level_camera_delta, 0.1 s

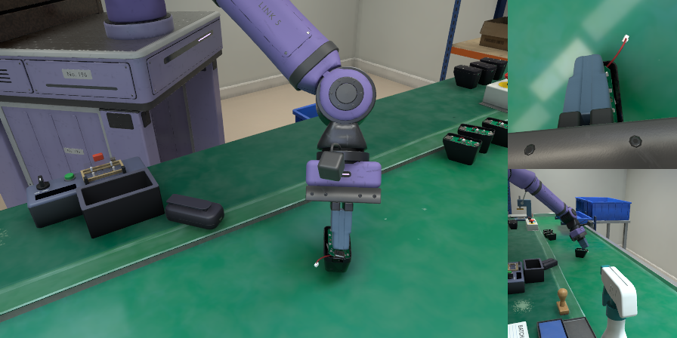R 97 358 404, -8 84 -54, -99 0 15, 0. Camera 413, -3 51 86, 100 5 0

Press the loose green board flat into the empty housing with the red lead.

R500502500500500500501
